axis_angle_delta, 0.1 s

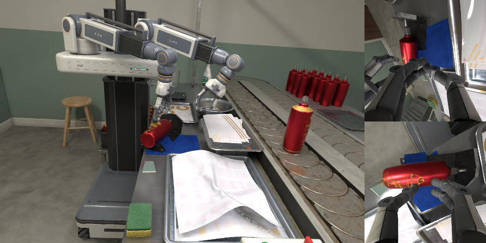R 337 246 157, -10 -6 -99, -91 41 6, 24, tips 0 -22 145, 12 20 147, -12 20 147. L 325 415 181, -1 -53 -85, 33 80 -51, 0, tips 0 4 143, 12 -4 146, -12 -4 146. Camera 1325 284 529, -92 5 -38, 3 100 7

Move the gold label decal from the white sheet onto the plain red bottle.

right position: -0.2 0.2 -0.2; rotation: -0.14 -0.30 0.94 2.1; gripper: 2.5; thumb: 0.0 0.0 0.0; index: 0.0 0.0 0.0; middle: 0.0 0.0 0.0
left position: 0.0 0.0 0.0; thumb: 0.0 0.0 0.1; index: 0.0 -0.1 0.0; middle: 0.0 0.1 0.0
